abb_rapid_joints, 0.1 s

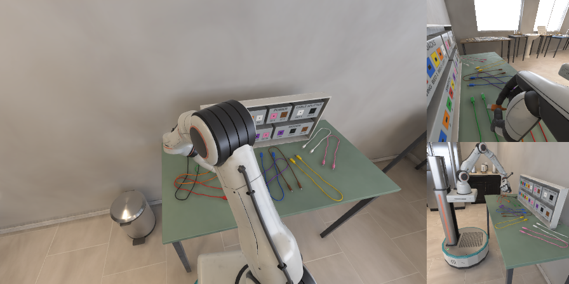R joints -28 34 103 -74 90 161, 600 48 116, 46 -33 -82, -52 -85 5, 0, tips 22 52 154, 26 82 157, 9 64 89, -14 61 80, -31 59 72. Torso joints 531. Base. Camera 23 150 801, 71 -7 -70, -10 -100 0
MoveAbsJ [-28.1,34.4,103.2,-73.8,89.8,160.7], vmax, fine, tool0;
g_MoveTo 0.0;
Set_thumb [22.0,51.8,153.9];
Set_index [26.0,81.7,157.3];
Set_middle [9.2,63.6,88.9];
Set_ring [-14.4,60.9,79.5];
Set_little [-31.3,59.2,72.0];
Set_torso [531.0];
Set_base [0.0,0.0,0.0];

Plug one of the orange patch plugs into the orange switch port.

MoveAbsJ [-28.0,26.8,113.1,-76.7,81.3,161.4], vmax, fine, tool0;
Set_thumb [29.3,83.7,133.8];
Set_index [33.3,48.5,132.9];
Set_middle [9.2,63.6,88.8];
Set_ring [-14.7,61.3,79.2];
Set_little [-30.7,59.1,72.0];
Set_base [-0.1,-0.2,0.0];
